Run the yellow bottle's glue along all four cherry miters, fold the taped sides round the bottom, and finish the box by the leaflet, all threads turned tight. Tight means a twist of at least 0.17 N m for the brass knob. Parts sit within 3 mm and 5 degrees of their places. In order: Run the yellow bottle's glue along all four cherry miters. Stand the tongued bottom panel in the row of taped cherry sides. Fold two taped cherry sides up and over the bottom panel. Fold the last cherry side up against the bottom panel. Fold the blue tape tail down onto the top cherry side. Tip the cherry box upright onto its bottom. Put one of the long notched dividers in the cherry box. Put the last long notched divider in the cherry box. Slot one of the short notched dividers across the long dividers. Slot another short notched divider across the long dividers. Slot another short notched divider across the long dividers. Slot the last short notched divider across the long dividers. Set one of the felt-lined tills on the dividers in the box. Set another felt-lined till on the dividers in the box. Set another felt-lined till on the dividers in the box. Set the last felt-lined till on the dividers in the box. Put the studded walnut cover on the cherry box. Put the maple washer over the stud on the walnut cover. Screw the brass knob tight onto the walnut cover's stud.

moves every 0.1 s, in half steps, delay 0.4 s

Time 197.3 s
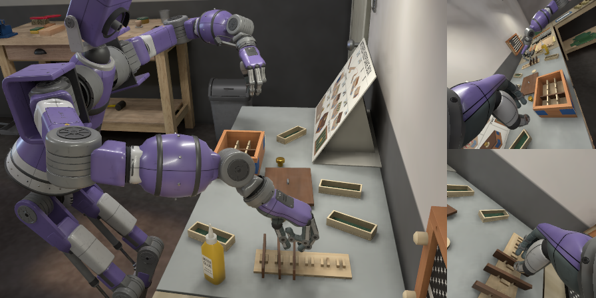C527 R528646424505600500599495484014t515532625i524561626m507561625r490540566e428584417 L516614571505599484471517594022t515471624i524435625m506434625r490460566e454579649

R500504500
hold
Rt500505500i500497500m500498501
Rt500507500i500494500m500495501
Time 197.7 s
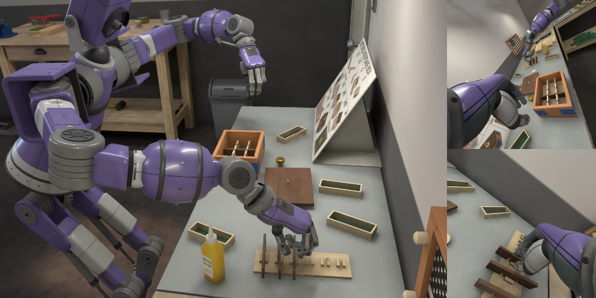C527 R528650424505600500599495484014t515532625i524561626m507561625r490540566e429586417 L516614571505599484471517594022t515471624i524435625m506434625r490460566e454579649

Rm500495500
Rt500507499i500494499m500493499
R500498500t500504499i500494499m500493499
R500490500i500498499m500499499
R500476500t501511497i499496499m499497498r500500499
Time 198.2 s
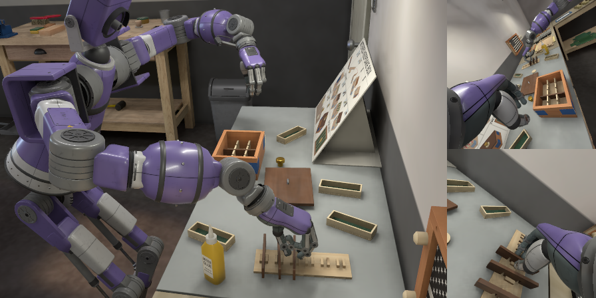C527 R528650424505600500599495484008t515536625i524558626m507560626r490540566e429586417 L516614571505599484471517594022t515471624i524435625m506434625r490460566e454579649

R500452500t501518493i498494497m499495496r500500497
R500436500t502521492i498492497m499492496
R500454500t502519493i497491496r500500497
R500482500i497490496m499491496r500500497
